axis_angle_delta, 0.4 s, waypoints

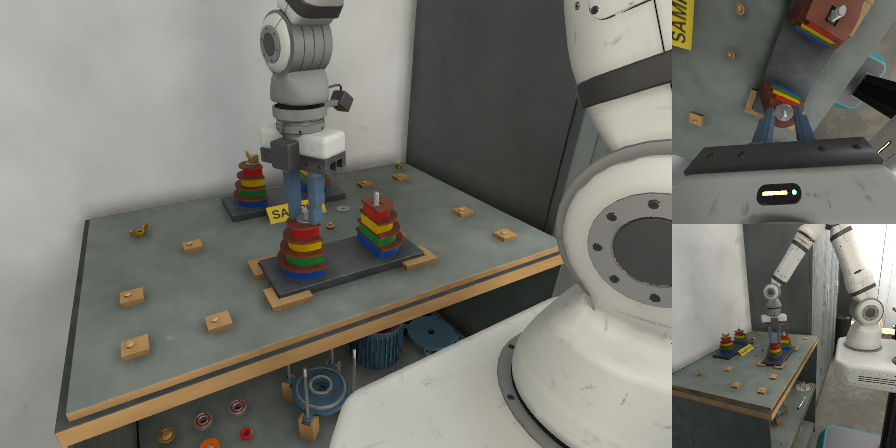R 449 85 120, -1 0 -100, -89 -46 1, 27. Base. Camera -33 296 372, 78 -42 -46, -48 -88 -1

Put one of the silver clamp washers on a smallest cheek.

position: 0.0 0.0 -0.2; rotation: -0.82 -0.44 -0.36 0.3; gripper: 4.4
base: 0.1 0.0 0.0
